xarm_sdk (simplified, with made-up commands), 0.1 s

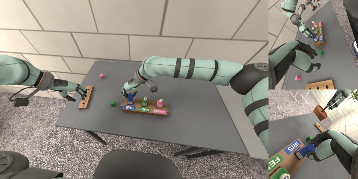R 418 78 106, 1 -1 -100, -17 99 -1, 18, tips 12 24 104, 21 56 105, 5 55 105. L 328 290 174, 0 0 -100, -48 87 0, 23, tips 12 -22 104, 20 -57 105, 5 -57 105. Base. Head 8 45. Camera 130 12 526, 62 10 -78, 14 -99 -1
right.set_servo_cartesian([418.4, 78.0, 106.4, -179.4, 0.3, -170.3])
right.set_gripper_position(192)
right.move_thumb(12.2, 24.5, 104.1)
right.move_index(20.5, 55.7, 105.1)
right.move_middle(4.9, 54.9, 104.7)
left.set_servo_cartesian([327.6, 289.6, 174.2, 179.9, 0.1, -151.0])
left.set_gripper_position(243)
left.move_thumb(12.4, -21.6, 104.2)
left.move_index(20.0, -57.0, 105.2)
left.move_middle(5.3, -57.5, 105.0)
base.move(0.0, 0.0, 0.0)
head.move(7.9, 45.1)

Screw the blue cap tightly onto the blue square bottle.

right.set_servo_cartesian([417.4, 78.5, 105.3, -179.9, 0.5, -193.9])
right.set_gripper_position(32)
right.move_thumb(14.9, 41.4, 98.7)
right.move_index(19.2, 47.3, 103.0)
right.move_middle(4.6, 47.3, 101.5)
left.set_servo_cartesian([327.9, 290.0, 174.1, 179.9, 0.1, -151.0])
left.set_gripper_position(249)
left.move_thumb(12.6, -21.0, 104.2)
left.move_index(20.0, -57.1, 105.1)
left.move_middle(5.3, -58.0, 104.9)
